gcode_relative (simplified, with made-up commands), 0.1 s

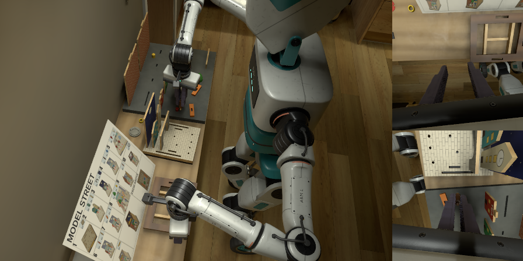R 379 -103 106, 0 -1 -100, 94 -33 0, 11. L 360 440 158, 0 0 -100, 0 -100 0, 45. Base. Camera 360 806 1207, -3 -57 -82, -100 -3 6

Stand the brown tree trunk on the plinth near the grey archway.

T1 G91 G1 X1.0 Y22.2 Z-4.0 A0.1 B0.0 C-0.3 S0.2
